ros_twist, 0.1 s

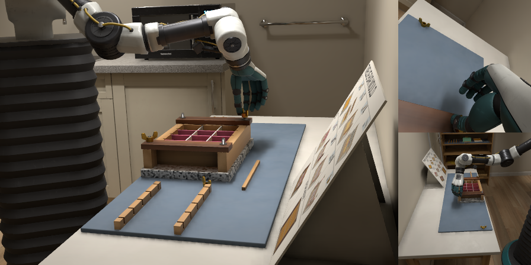R 501 -460 112, 0 0 -100, 69 72 0, 37, tips 16 19 125, 21 71 126, 4 71 125, -13 71 121, -27 73 109. Base. Camera 47 -1747 387, 24 94 -24, 97 -26 -4

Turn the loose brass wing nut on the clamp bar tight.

twist: {linear: {x: 0.063, y: -0.073, z: 0.001}, angular: {x: 0.01, y: 0.01, z: -0.11}}
gripper: {position: 0.033}
thumb: {thumb_x: -0.005, thumb_y: 0.012, thumb_z: -0.003}
index: {index_x: 0.000, index_y: 0.000, index_z: 0.000}
middle: {middle_x: 0.000, middle_y: 0.000, middle_z: 0.000}
ring: {ring_x: 0.000, ring_y: 0.000, ring_z: 0.000}
little: {little_x: 0.000, little_y: 0.000, little_z: 0.000}
cmd_vel: {linear: {x: 0.000, y: 0.000}, angular: {z: 0.00}}
